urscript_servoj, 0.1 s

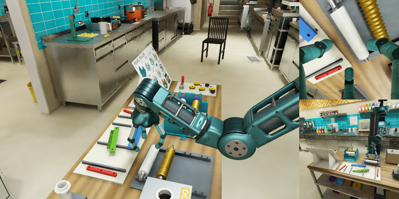R joints 29 33 87 -34 -96 -131, 486 -289 112, 0 0 -100, -3 100 0, 65, tips 0 -41 152, 35 20 152, -35 20 153. Torso joints 717. Base. Camera 554 308 603, -13 -88 -47, -99 16 -3
servoj([0.4976, 0.5721, 1.5207, -0.5881, -1.6713, -2.2914])
rq_move(143)
set_thumb([0.000, -0.041, 0.152])
set_index([0.035, 0.020, 0.152])
set_middle([-0.035, 0.020, 0.153])
set_torso([0.717])
set_base([0.000, 0.000, 0.0000])

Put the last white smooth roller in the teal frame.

servoj([0.4992, 0.5286, 1.4303, -0.5888, -1.5508, -2.2155])
set_index([0.035, 0.021, 0.152])
set_middle([-0.035, 0.021, 0.153])
set_base([0.000, 0.000, -0.0004])
